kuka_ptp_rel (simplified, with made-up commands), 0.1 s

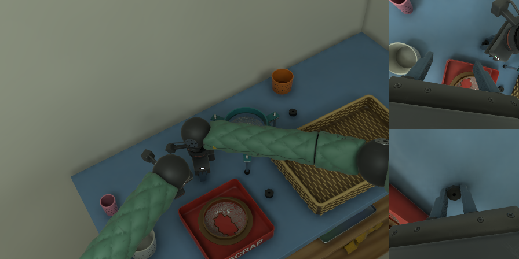R joints 57 12 -69 61 -124 85 -27, 919 2 15, 0 0 -100, 95 -32 0, 26. L joints 62 41 -76 105 48 -76 -112, 825 140 168, 41 -6 -91, 5 -99 9, 80. Torso joints 841. Camera 108 327 1288, 59 -23 -77, -47 -88 -9

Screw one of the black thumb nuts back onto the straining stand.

R: PTP_REL {A1 0.71, A2 0.29, A3 -0.37, A4 0.56, A5 0.74, A6 0.52, A7 -3.14}
R: GRIP(0.0)
